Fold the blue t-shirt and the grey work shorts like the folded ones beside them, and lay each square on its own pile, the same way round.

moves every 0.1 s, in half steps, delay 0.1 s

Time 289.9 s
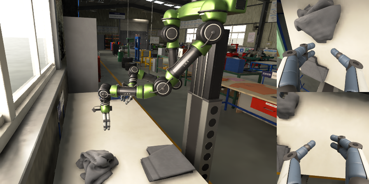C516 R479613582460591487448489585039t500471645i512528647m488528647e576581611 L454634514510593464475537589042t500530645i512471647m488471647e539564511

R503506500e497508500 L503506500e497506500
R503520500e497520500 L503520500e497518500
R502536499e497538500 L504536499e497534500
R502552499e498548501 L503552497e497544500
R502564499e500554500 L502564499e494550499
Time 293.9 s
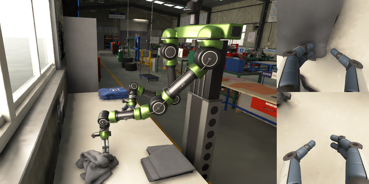C516 R478646582460591487448489585039t500471645i512528647m488528647e576613611 L453677509510593464475537589041t500529645i512471647m488471647e534593509

L505504496t500487497i500511498m500510498
Lt500478492i500518495m500518495
L503502495t500477491i500519494m500519494
Lt500505503i500498502m500498502
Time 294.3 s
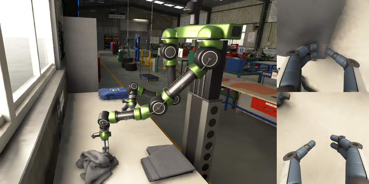C516 R478646582460591487448489585039t500471645i512528647m488528647e576613611 L453678508510593464475538589005t500509639i512486643m488487642e534593509

L503500495t500505504i500498502m500498502
Lt500497501i500505500m500504500
L503500495t500483493i500514495m500514495
L505500496t500481491i500516494m500516494
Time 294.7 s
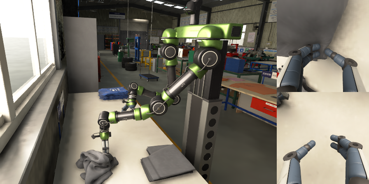C516 R478646582460591487448489585039t500471645i512528647m488528647e576613611 L453678508510593464475538589005t500510642i512488644m488488644e534593508

L505500496t500487494i500512496m500511496
L505500496t500492497i500509497m500507498
L503500495t500493498i500508498m500506499
L503502495t500494498
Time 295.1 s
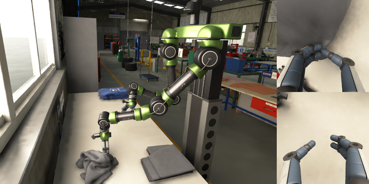C516 R478646582460591487448489585039t500471645i512528647m488528647e576613611 L454678507510593464475538589000t500505640i512491644m488493643e535593508

Lt500491496i500510496m500508497
Lt500482489i500518491m500516492
Lt500480489i500519491m500517492
hold
Lt500481489
Lt500480488i500519490m500517491
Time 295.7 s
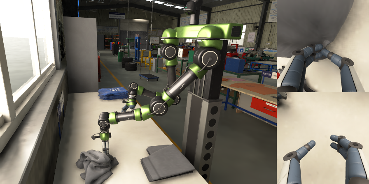C516 R478646582460591487448489585039t500471645i512528647m488528647e576613611 L454679507510593464475538589000t500504641i512492645m488494644e535593508

Li500520490
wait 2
R503496497 L503496497
R503488497e498490501 L503488497e497486500
R503474500e497476500 L502474499m500518491e496472498
R503456500e497460500 L502456499e497456500
R503440500e497450500 L503440500e500448500
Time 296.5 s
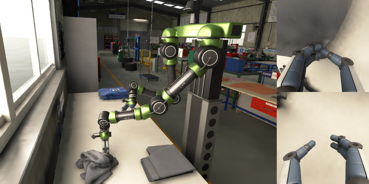C516 R478643582460591487448489585039t500471645i512528647m488528647e576610611 L454675506510593464475538589000t500504641i512492645m488494644e535590508

R503430500e494444499 L503430500e502444499
R503432500e494442499 L503432500e500442500
R503438500e496442501 L503436500e497440500
R502440499e497442500 L503438500e497440500
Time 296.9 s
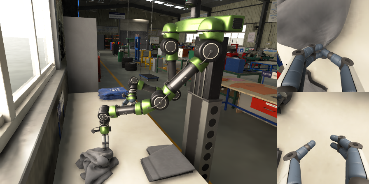C516 R479632582460591487448489585039t500471645i512528647m488528647e575601611 L454665506510593464475538589000t500504641i512492645m488494644e536582508

R502442499e497442500 L503440500e496438498
R502440499e497442500 L502440499e496438498
R503442500e497442500 L503442500e494438499
R503442500e497442500 L502442499e494438499
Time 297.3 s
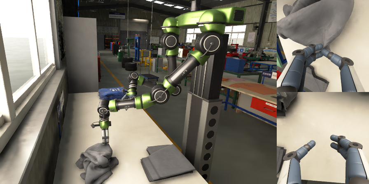C516 R478623582460591487448489585039t500471645i512528647m488528647e575592611 L454656506510593464475538589000t500504641i512492645m488494644e535573508

R503442500e497442500 L503442500e496440498
R503448500e500442500 L503446500e494438499
R502460499e500448500 L503458500e492440499
hold
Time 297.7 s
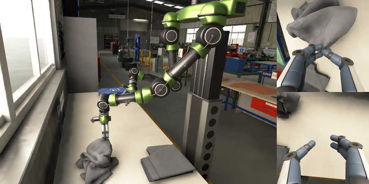C516 R478615582460591487448489585039t500471645i512528647m488528647e575583611 L454648506510593464475538589000t500504641i512492645m488494644e535563508

hold
hold
hold
hold
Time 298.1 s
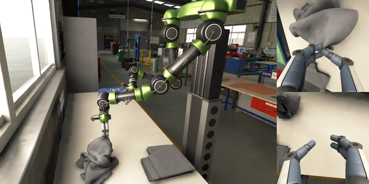C516 R478614582460591487448489585039t500471645i512528647m488528647e576581611 L454646506510593464475538589000t500504641i512492645m488494644e535561508

hold
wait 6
L503484497501500504500
L502470496499502508500
L502458496499502511500
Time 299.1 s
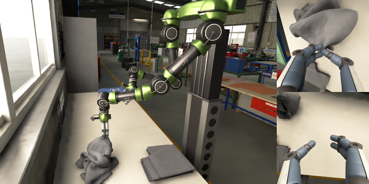C516 R478614582460591487448489585039t500471645i512528647m488528647e576581611 L454645506509593464475537589000t500504641i512492645m488494644e537562508

L502450496499502514500
L502444496498502517500
L502440496498504517500
R503498500 L501436494498504520500
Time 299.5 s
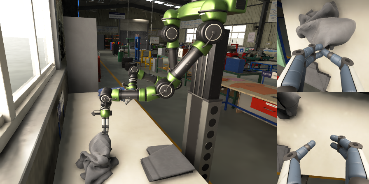C516 R478614582460591487448489585039t500471645i512528647m488528647e576581611 L453638506502593463473536589000t500504641i512492645m488494644e542566508

L499432496498504520500
L499428496499502521500
L500424497499504521500
L500422497498504523500
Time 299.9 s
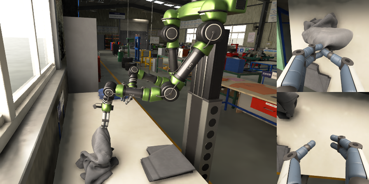C516 R478614582460591487448489585039t500471645i512528647m488528647e576581611 L452626505489592463471533590000t500504640i512492645m488494644e550571507

L500418497499504524500
L500416497498504525500
L499414498498504525500
L499412498498504525500
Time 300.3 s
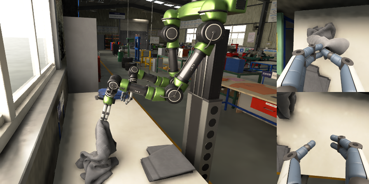C516 R478614582460591487448489585039t500471645i512528647m488528647e576581611 L452613505476589462469530590000t500504640i512492645m488494644e556574507

L499410498499504527500
L499408498499504527500
L500408500497504528500
L498406501497504528500
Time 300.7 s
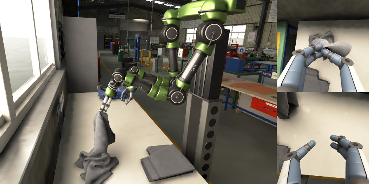C516 R478614582460591487448489585039t500471645i512528647m488528647e576581611 L451600505464585463467526591000t500504640i512492645m488494644e558575507

L500406503497504528500
L498404504499504530500
L497402505499506530500
L496402508499506530500
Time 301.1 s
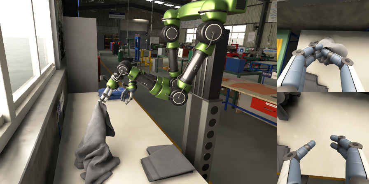C516 R478614582460591487448489585039t500471645i512528647m488528647e576581611 L450584505448577463465521591000t500503640i512492645m488494644e561576507

L496402508499506530500
L498404510499504530500
L498404510499504530500
L499406511497504528500
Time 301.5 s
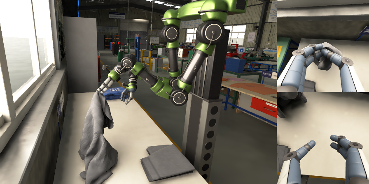C516 R478614582460591487448489585039t500471645i512528647m488528647e576581611 L448568507436568464465516592000t500503640i512492645m488494644e562576507

L499406511497504528500
L499408511497504528500
L500410513499504530500
L500412516499504530500
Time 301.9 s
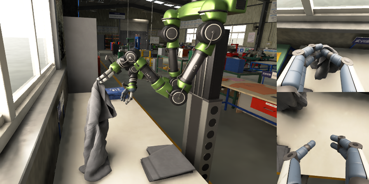C516 R478614582460591487448489585039t500471645i512528647m488528647e576581611 L447554508426557465465512593000t500503640i512492645m488494644e561576508

L501414517497504528500
L501416520497504528500
L501418520498504525500
L502422522498504525500
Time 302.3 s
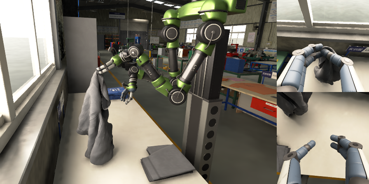C516 R478613582460591487448489585039t500471645i512528647m488528647e576581611 L447540511417545466466508594000t500503640i512492645m488494644e559576509

L502426522499504524500
L502428524499504524500i500520489
L502430524499504524500m500518490
L502434522498504523500
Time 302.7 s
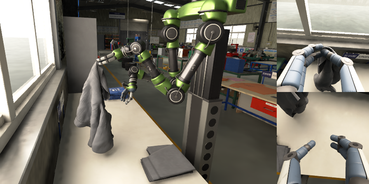C516 R478614582460591487448489585039t500471645i512528647m488528647e576581611 L446529515412533467467504594000t500503640i512492645m488494644e558575510

L502438522498504520500
L502442522500504518500
L502446522500504518500
L504450520498502517500
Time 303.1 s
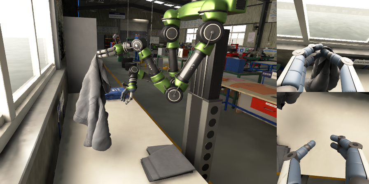C516 R478614582460591487448489585039t500471645i512528647m488528647e576581611 L446519519408524469469502595000t500503640i512492645m488494644e556574511

L504456517499502514500
L505468512499502511500
hold
hold
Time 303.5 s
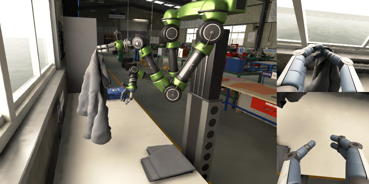C516 R478614582460591487448489585039t500471645i512528647m488528647e576581611 L446514521406518470469500595000t500503640i512492645m488494644e554573513

hold
hold
hold
hold
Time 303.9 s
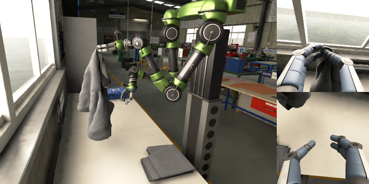C516 R478614582460591487448489585039t500471645i512528647m488528647e576581611 L446514521406517470470500595000t500503640i512492645m488494644e555573512

hold
hold
hold
hold
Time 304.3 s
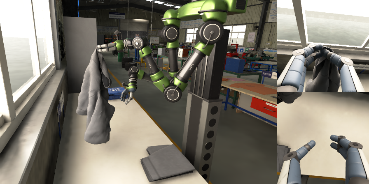C516 R478614582460591487448489585039t500471645i512528647m488528647e576581611 L446514521406517470470500595000t500503640i512492645m488494644e555573512

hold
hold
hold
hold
